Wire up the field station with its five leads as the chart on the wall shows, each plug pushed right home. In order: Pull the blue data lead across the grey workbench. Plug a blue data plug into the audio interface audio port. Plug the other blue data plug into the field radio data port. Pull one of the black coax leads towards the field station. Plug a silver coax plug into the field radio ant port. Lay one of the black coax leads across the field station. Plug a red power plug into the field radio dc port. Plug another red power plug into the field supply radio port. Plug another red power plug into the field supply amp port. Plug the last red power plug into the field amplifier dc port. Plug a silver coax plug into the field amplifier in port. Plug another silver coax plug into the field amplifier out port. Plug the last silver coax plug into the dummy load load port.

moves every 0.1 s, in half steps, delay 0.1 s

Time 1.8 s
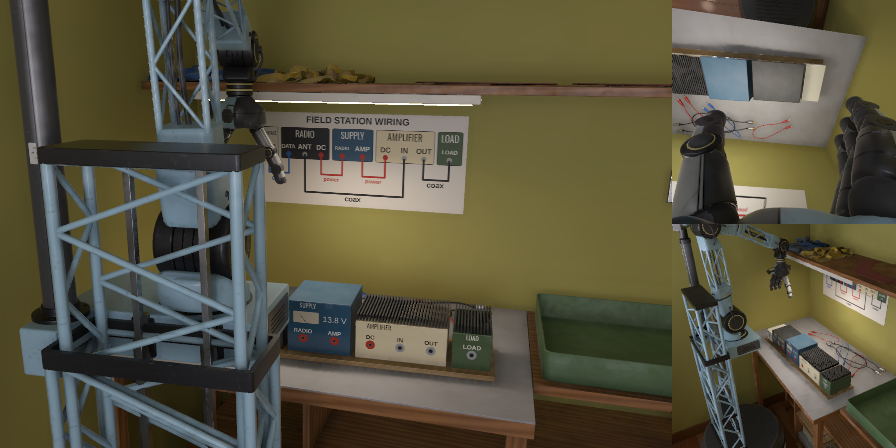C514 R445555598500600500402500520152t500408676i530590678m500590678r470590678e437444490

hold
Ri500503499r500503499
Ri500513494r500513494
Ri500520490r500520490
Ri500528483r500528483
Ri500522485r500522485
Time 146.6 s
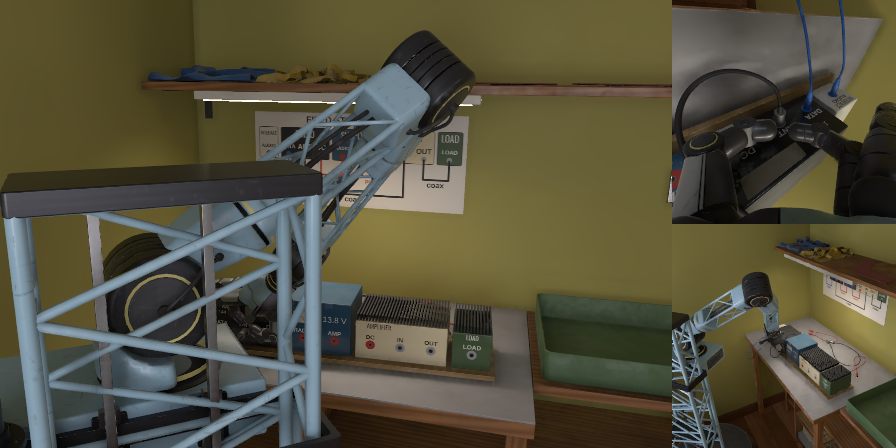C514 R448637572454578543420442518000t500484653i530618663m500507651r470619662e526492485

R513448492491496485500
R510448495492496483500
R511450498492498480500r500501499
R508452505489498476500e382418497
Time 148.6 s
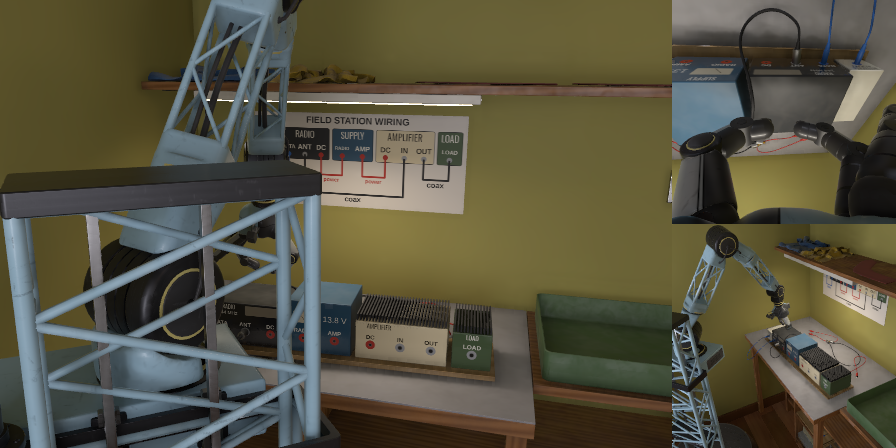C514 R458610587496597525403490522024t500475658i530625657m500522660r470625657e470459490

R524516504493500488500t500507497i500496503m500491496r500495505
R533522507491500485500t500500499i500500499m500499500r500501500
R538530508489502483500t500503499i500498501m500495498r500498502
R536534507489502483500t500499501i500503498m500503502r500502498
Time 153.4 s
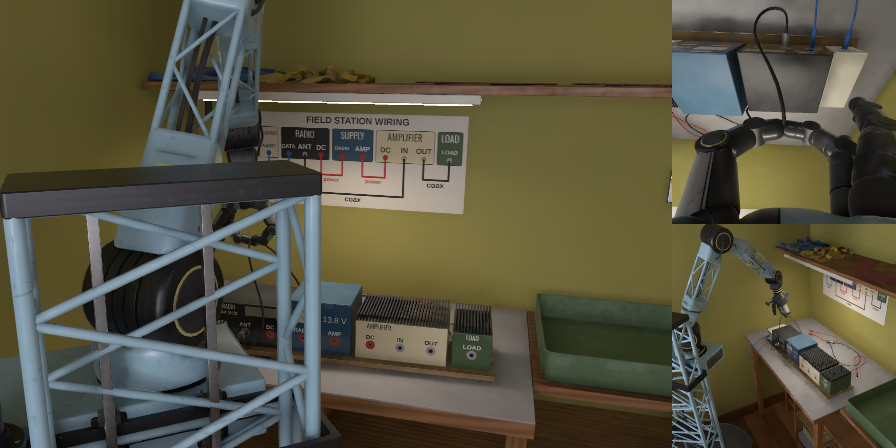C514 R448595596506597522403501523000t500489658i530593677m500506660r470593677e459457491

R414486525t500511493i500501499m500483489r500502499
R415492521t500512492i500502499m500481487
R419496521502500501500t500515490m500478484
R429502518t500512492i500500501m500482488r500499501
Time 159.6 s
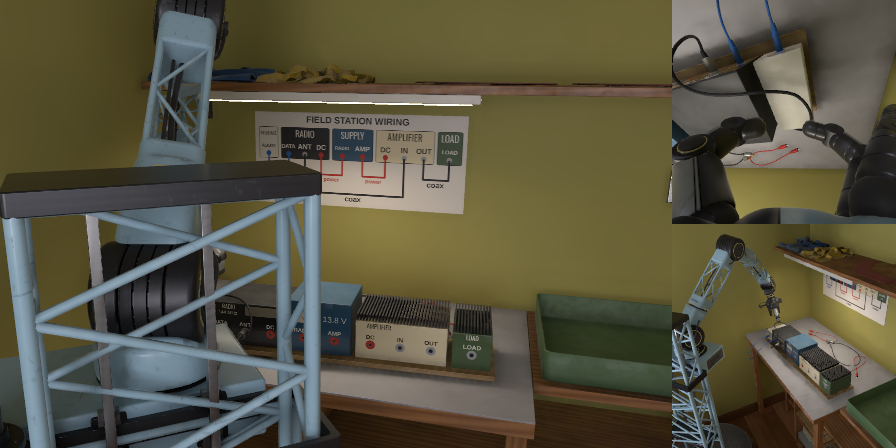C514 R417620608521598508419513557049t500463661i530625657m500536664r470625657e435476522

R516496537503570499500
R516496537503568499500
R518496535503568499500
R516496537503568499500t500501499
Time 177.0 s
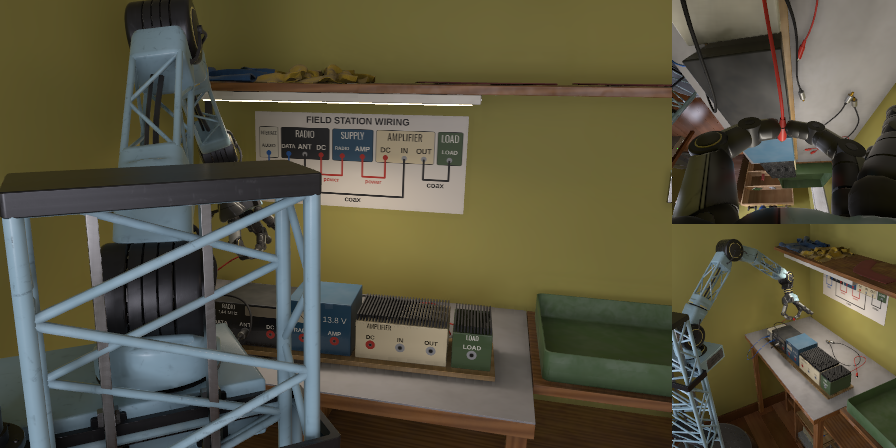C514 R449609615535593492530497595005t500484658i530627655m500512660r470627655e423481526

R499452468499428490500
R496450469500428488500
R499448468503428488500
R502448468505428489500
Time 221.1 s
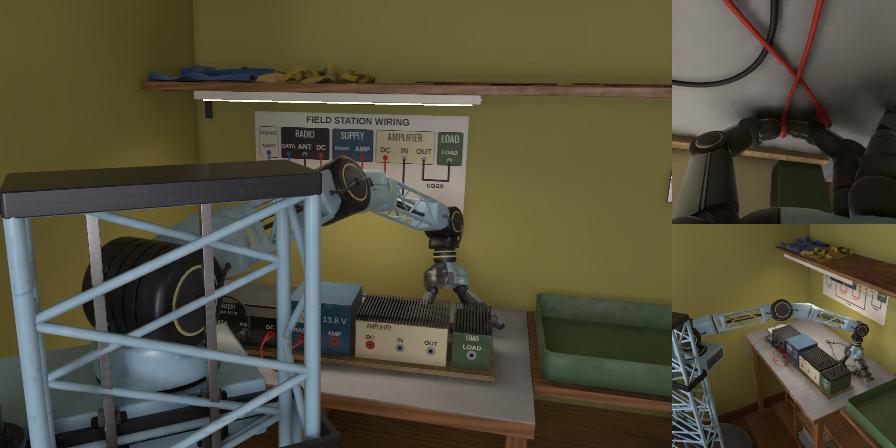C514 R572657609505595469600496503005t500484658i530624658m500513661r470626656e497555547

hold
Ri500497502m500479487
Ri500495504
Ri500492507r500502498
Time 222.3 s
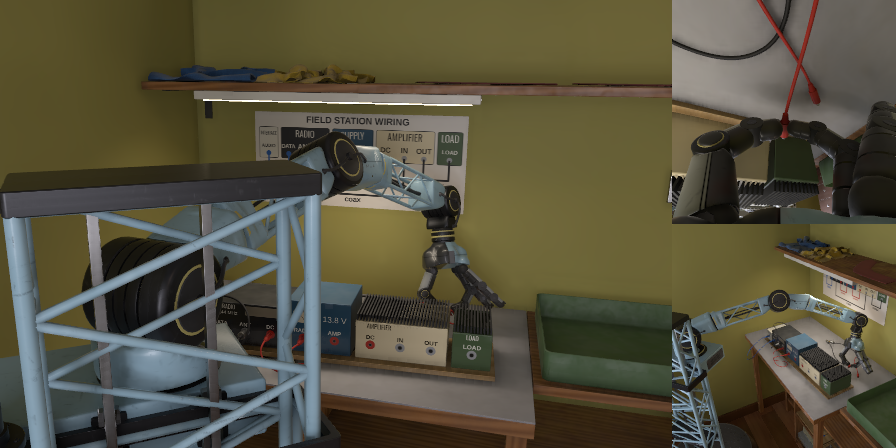C514 R572640609510595470599495516004t500486658i530616665m500514661r470624657e493543547

R492426516497438498500
R491444521497428498500
R493454522495426497500
R491454521495426497500
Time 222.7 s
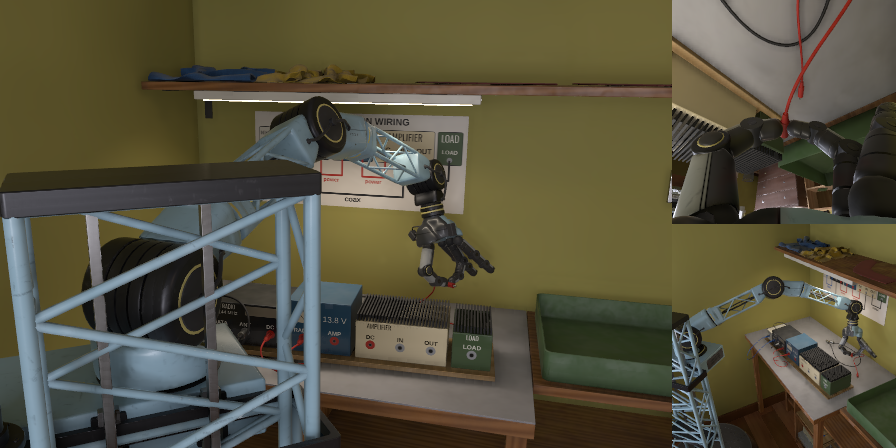C514 R571625613524594476579495561004t500486658i530620661m500514662r470624657e485526546

R490454520495424497500
R490454522496424495500
R490452527497428491500
R489448528497430486500
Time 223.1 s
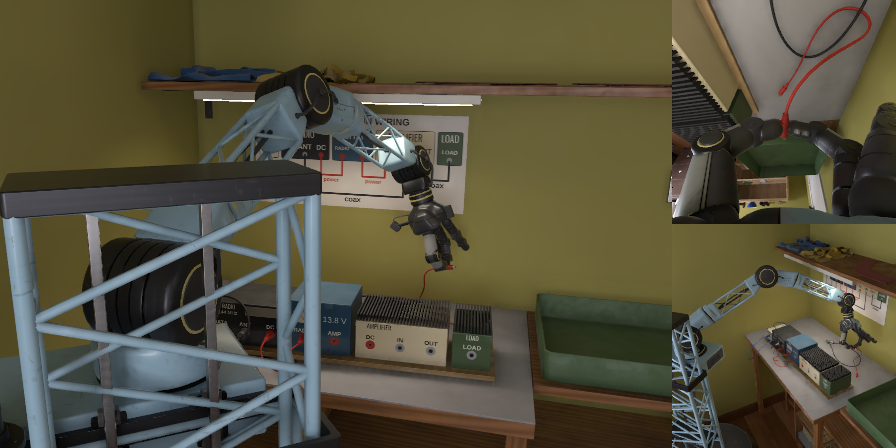C514 R569616619537593490533497594004t500486658i530621661m500514662r470624657e478511541

R489442531498434482500
R489438536501436477500
R486438539506440473500
R486436539509442472500
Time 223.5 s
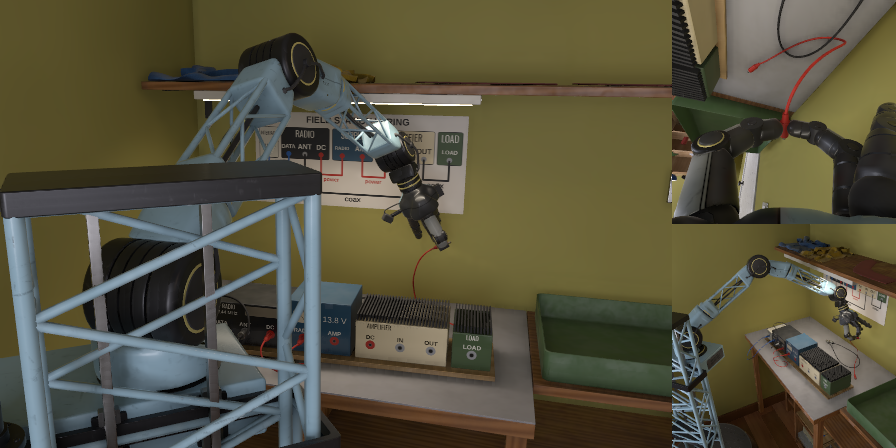C514 R567601628551585514478497597004t500486658i530621661m500514662r470624657e470494533

R489432538511442472500
R490430534514444471500
R490422522520448470500
R490414508526454471500
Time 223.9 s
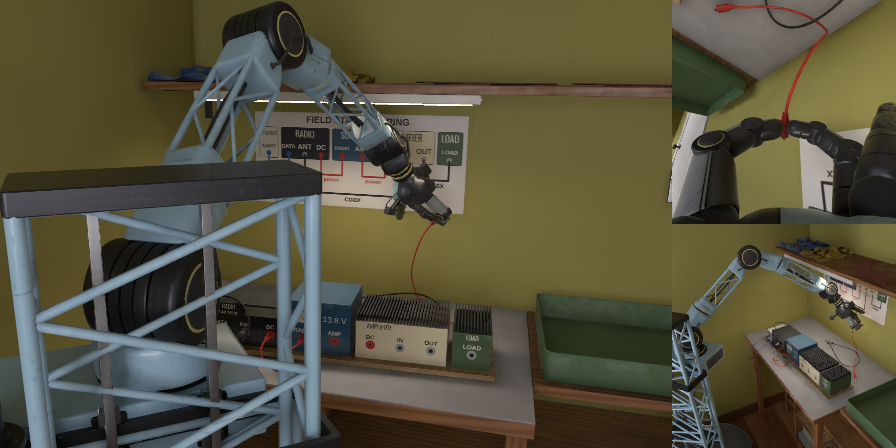C514 R565585636556570545439498579004t500486658i530621661m500514662r470624657e465481523

R492406483527464473500
R495404456527474477500
R493418424520484484500
R499432392511492490500
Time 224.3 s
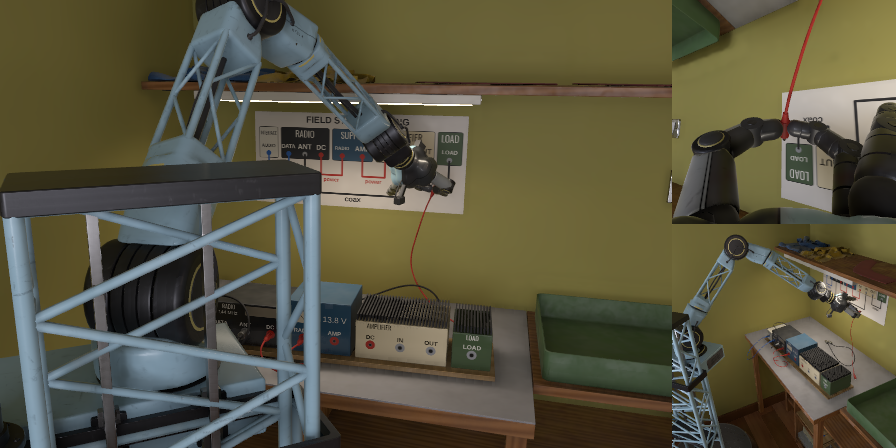C514 R562566628554551567423497563004t500487658i530621661m500514662r470624657e456469512

R503444378504494498500e488434406
R502450380498494503500e499440399
R504458407494492506500e509452410
R501464441492490505500e519466424
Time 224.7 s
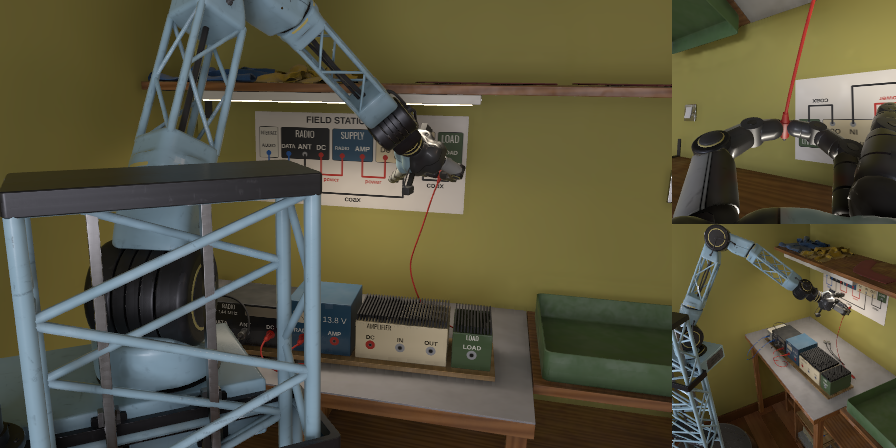C514 R561554604549550571419497558004t500487658i530621661m500514662r470624657e454456492

R505468456493490503500e522474433
R505466456495490504500e521476435
R503462459495490504500e514480442
R503460466495488504500e503486459
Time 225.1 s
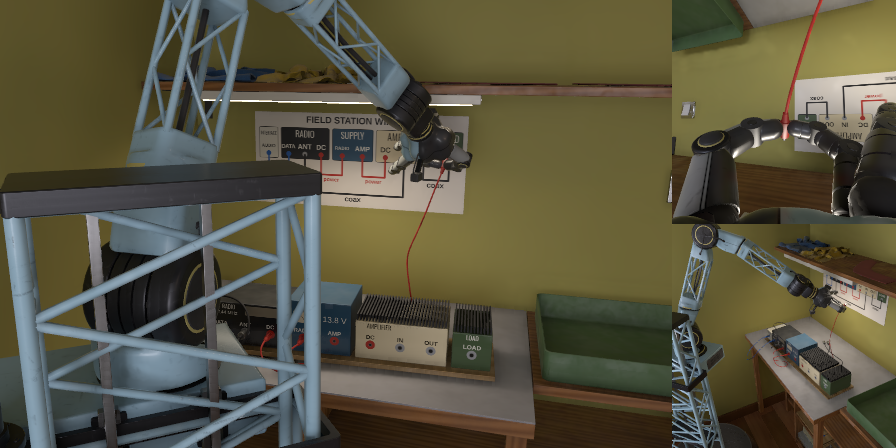C514 R561548595543554572415498552004t500487658i530621661m500514662r470624657e457452481

R503462473495488504500e492490476
R502460475495488504500e485492486
R500460474495486504500e486494488
R502454475493486503500
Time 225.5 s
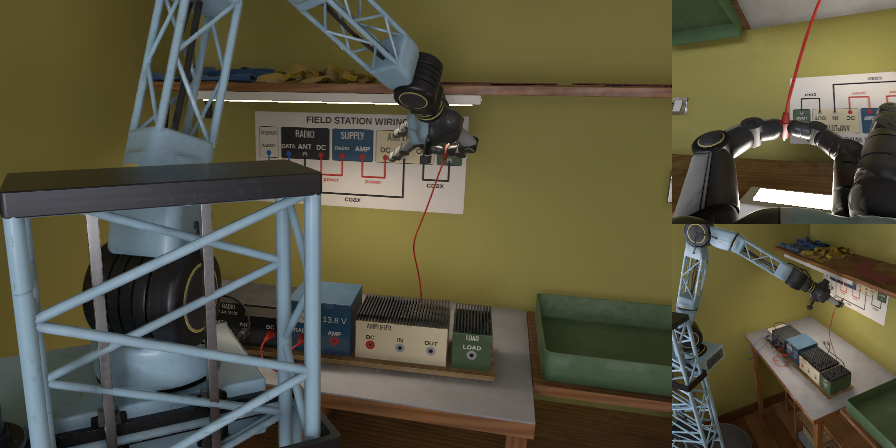C514 R561540589535557574410497544004t500487658i530621661m500514662r470624657e455450474

R504436476493484503500
R503424478496482502500
R502424482496484502500
R502426489497488501500
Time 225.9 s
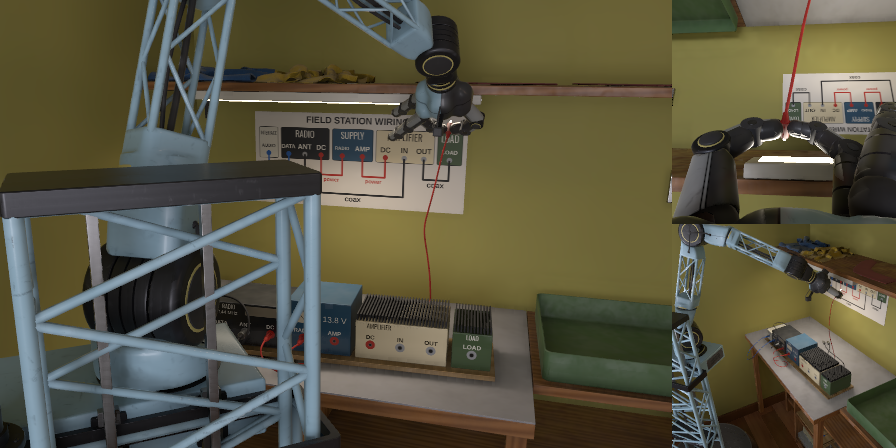C514 R561524583524561576405497532004t500487658i530621661m500514662r470624657e454448469

R501428498500490500500
R501432498500492500500
R503444499500492500500
R500456500500494500500
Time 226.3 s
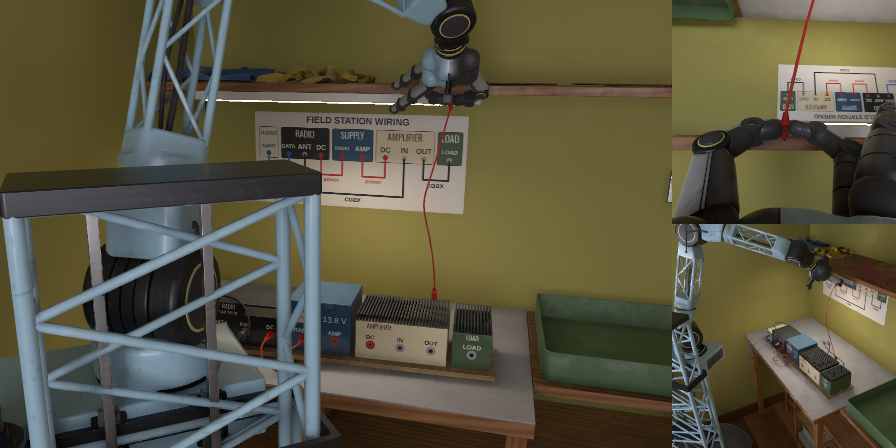C514 R561510583518562577403498525004t500487658i530621661m500514662r470624657e454447467

R499472502502496501500
R500484500
hold
R502498501
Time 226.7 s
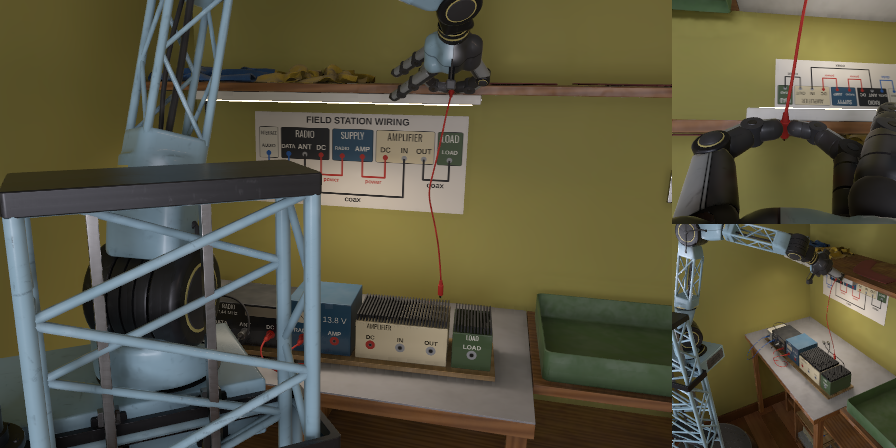C514 R561506583517561577403497524004t500487658i530621661m500514662r470624657e454447467

hold
hold
hold
hold
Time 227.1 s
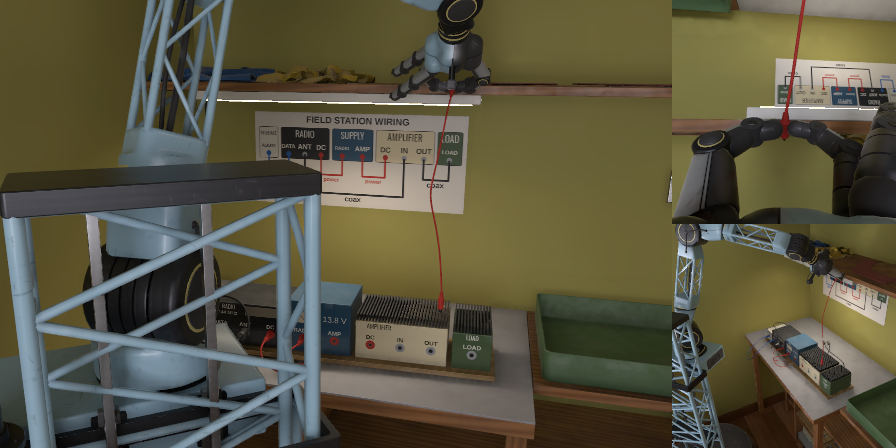C514 R561506583517561577403497524004t500487658i530621661m500514662r470624657e454447467

hold
hold
hold
hold
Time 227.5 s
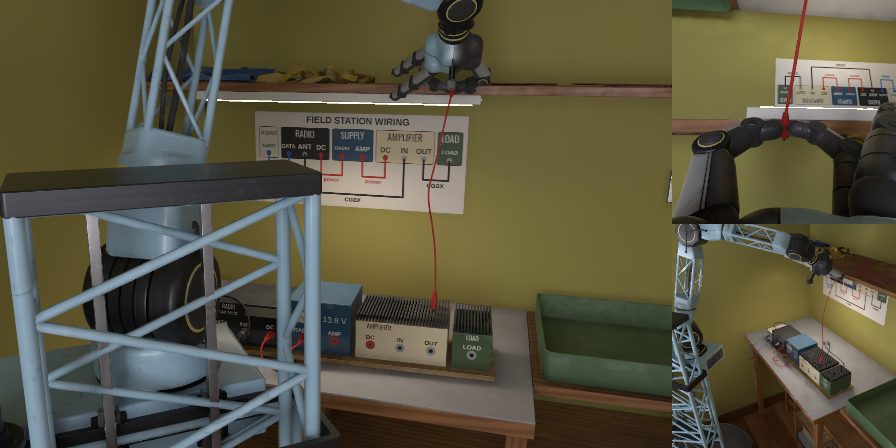C514 R561506583517561577403497524004t500487658i530621661m500514662r470624657e454447467

hold
hold
hold
hold
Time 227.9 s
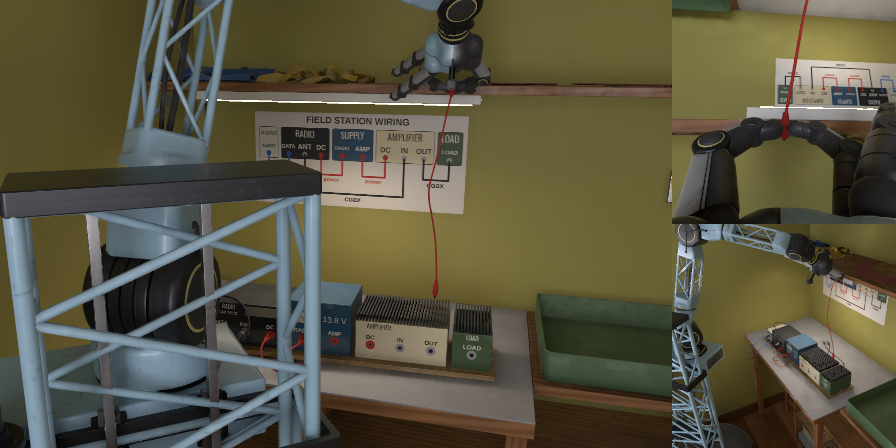C514 R561506583517561577403497524004t500487658i530621661m500514662r470624657e454447467

hold
hold
hold
hold
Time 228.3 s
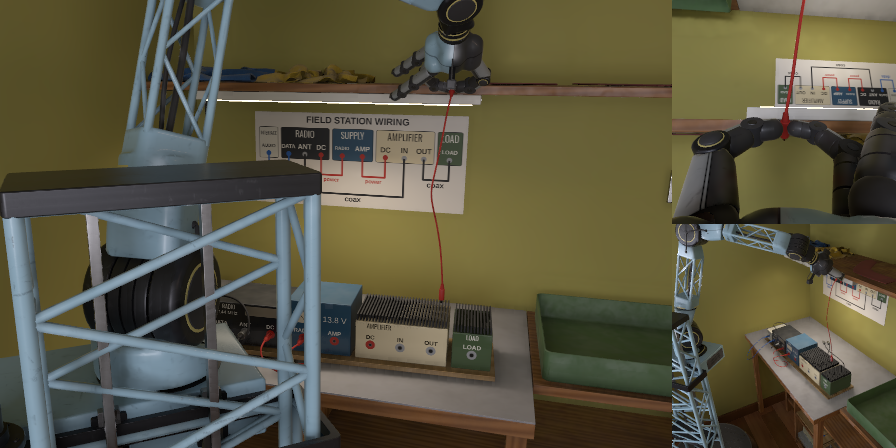C514 R561506583517561577403497524004t500487658i530621661m500514662r470624657e454447467

hold
hold
hold
hold
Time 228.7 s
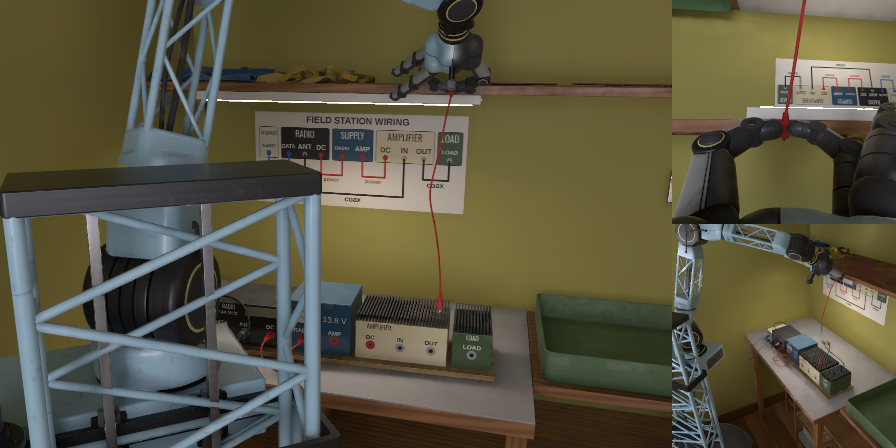C514 R561506583517561577403497524004t500487658i530621661m500514662r470624657e454447467

hold
hold
hold
hold
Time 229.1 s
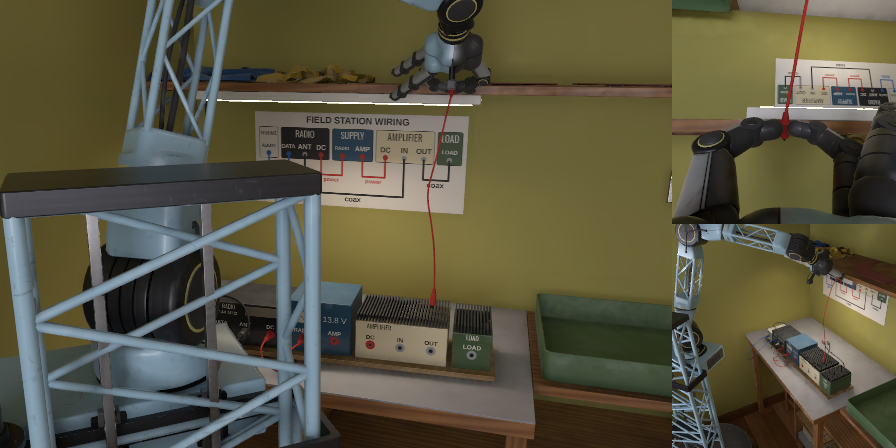C514 R561506583517561577403497524004t500487658i530621661m500514662r470624657e454447467

hold
hold
hold
hold
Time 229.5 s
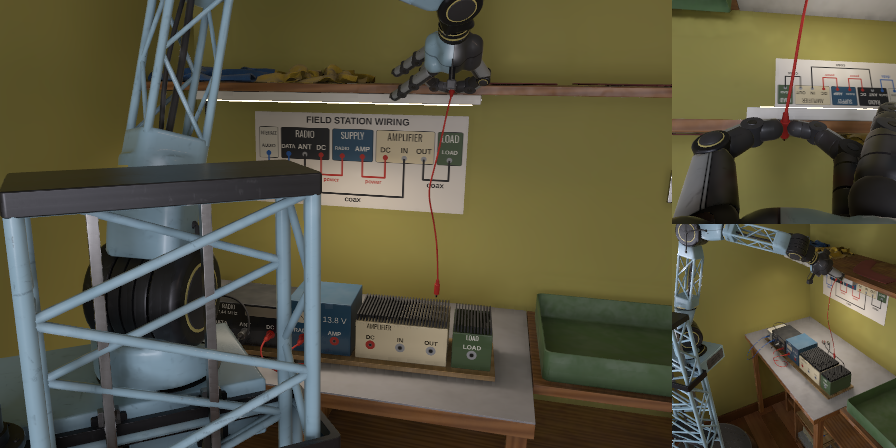C514 R561506583517561577403497524004t500487658i530621661m500514662r470624657e454447467

hold
hold
hold
hold
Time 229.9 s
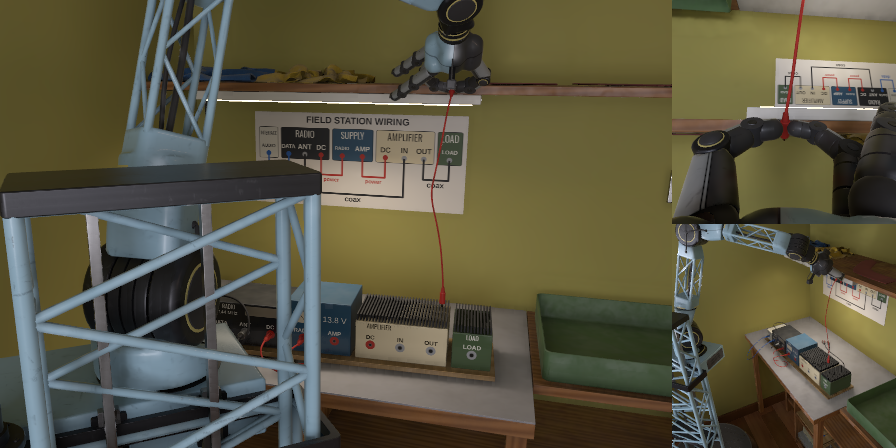C514 R561506583517561577403497524004t500487658i530621661m500514662r470624657e454447467

hold
hold
hold
hold
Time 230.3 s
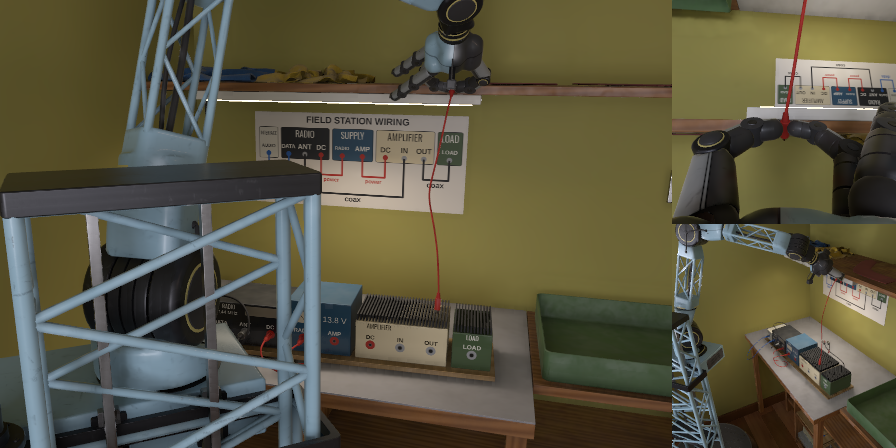C514 R561506583517561577403497524004t500487658i530621661m500514662r470624657e454447467

hold
hold
hold
hold
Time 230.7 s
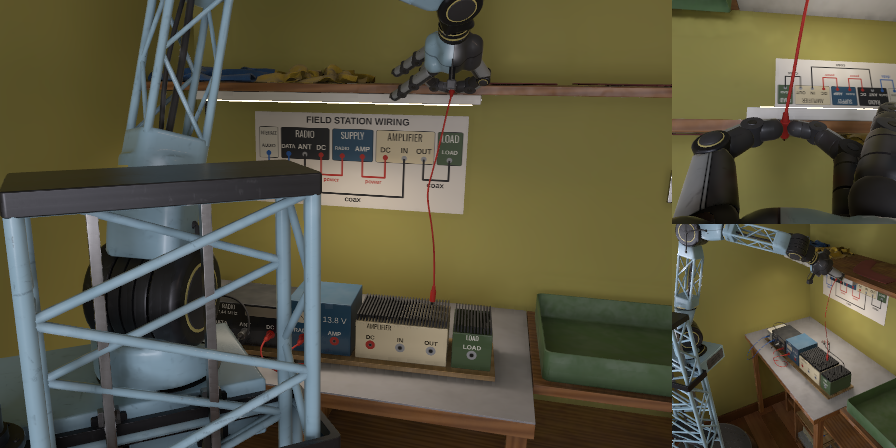C514 R561506583517561577403497524004t500487658i530621661m500514662r470624657e454447467

hold
hold
hold
hold
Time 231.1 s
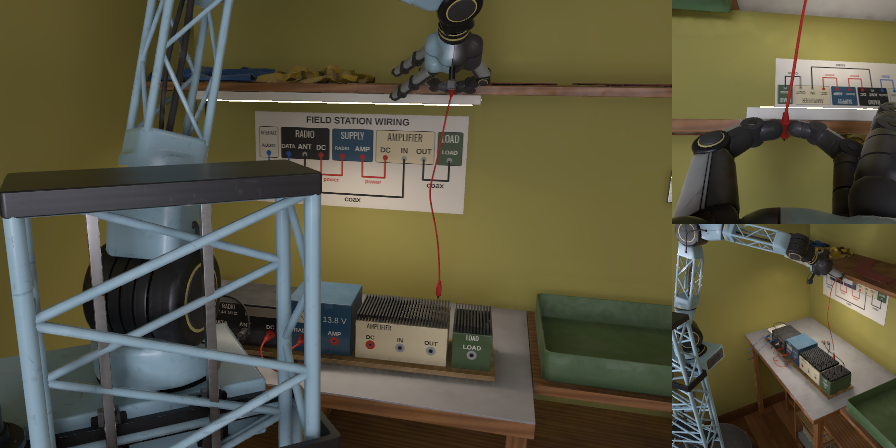C514 R561506583517561577403497524004t500487658i530621661m500514662r470624657e454447467

hold
hold
R500498500503500499500
R499496502507500497500
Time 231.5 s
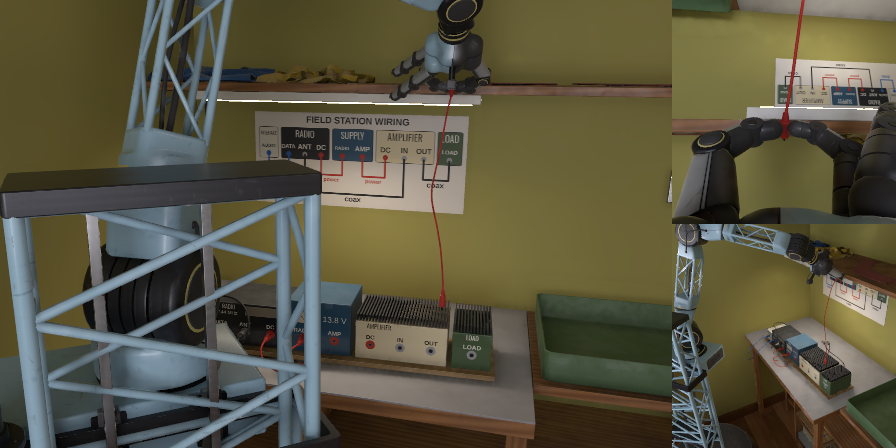C514 R561506583517561577403497524004t500487658i530621661m500514662r470624657e454447467

R499496502509500497500
R501496503511500498500
R501496503511500498500
R501496503511500498500
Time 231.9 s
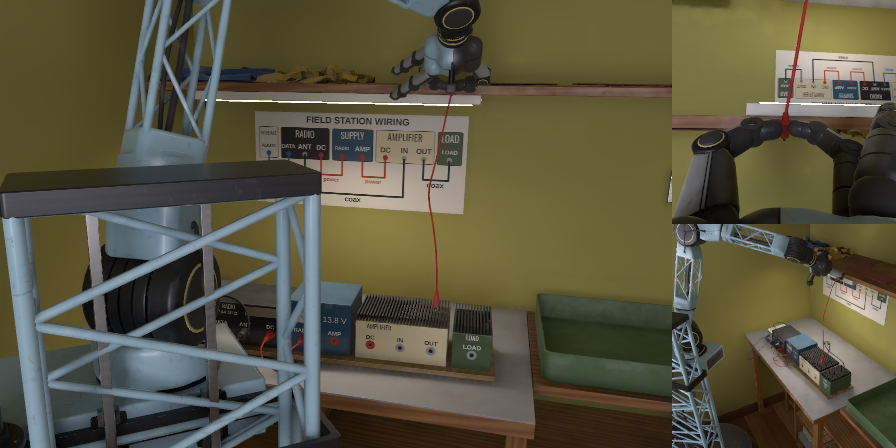C514 R562505584518554582403497523004t500487658i530621661m500514662r470624657e454447465

R501496503513500499500
R501498503514500497500
R501500503511500498500
R499502502509500497500
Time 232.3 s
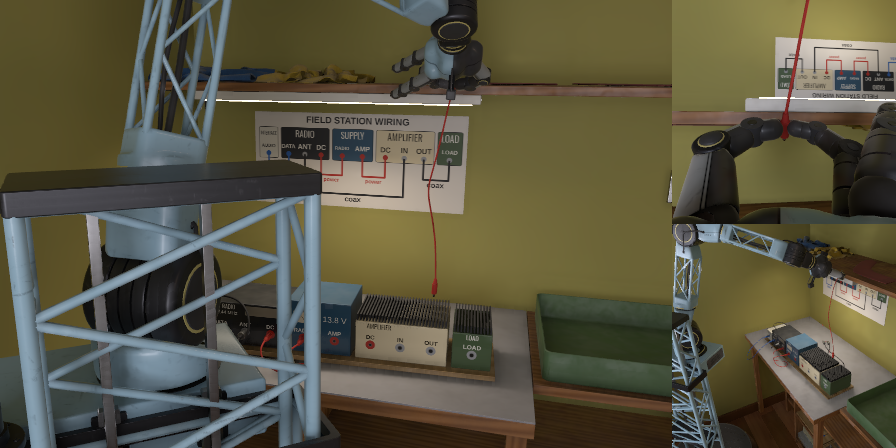C514 R562504585519547586403497523004t500487658i530621661m500514662r470624657e454446463

R501504503509500497500
R501506503508500498500
R501508503508500498500
R499514502508500498500
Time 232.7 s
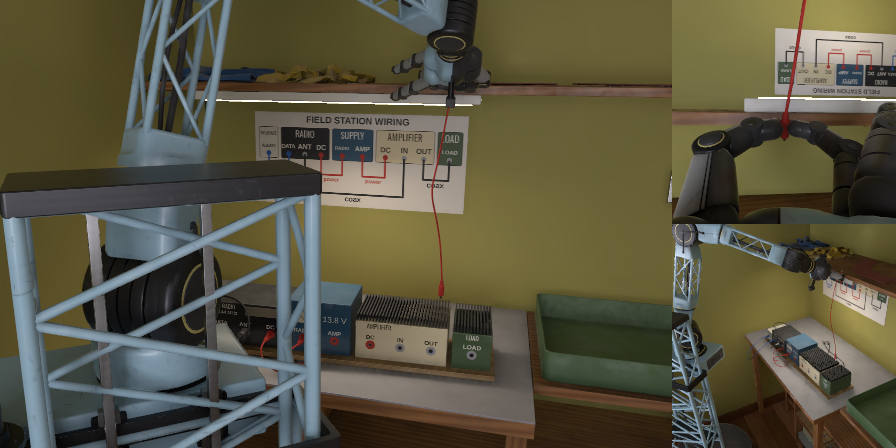C514 R562505585520541589403497523004t500487658i530621661m500514662r470624657e454446463

R499522502507500500500
R501534503
R499544504
R498552503498500499500
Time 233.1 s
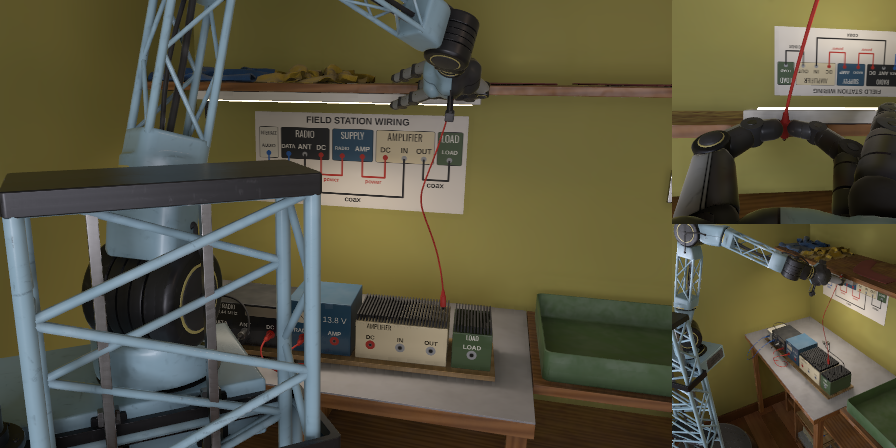C514 R562511586520537591403497523004t500487658i530621661m500514662r470624657e455447465

R496558502496500499500
R492562505492500502500
R486564510488500504500
R469578518480500506500
